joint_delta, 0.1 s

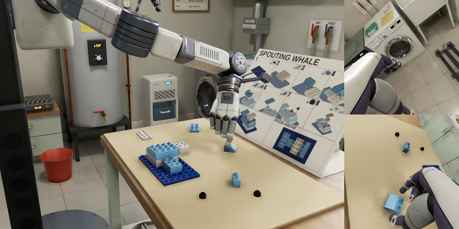R joints 47 64 -64 72 -127 100 -40, 443 -597 39, 1 0 -100, -67 -74 0, 28, tips 15 17 124, 15 77 125, 6 43 74, -10 40 66, -21 39 59. L joints 82 53 -52 109 66 -97 46, 560 255 399, 0 0 -100, -100 0 0, 96, tips 15 12 123, 21 -106 124, 4 -106 125, -13 -107 122, -28 -104 102. Torso joints 785. Base. Camera -79 -1262 390, 43 85 -31, 89 -45 0

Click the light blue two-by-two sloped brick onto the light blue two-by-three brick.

R495494498491498490502499t500500500i499500500m500500500r500500500l500500500
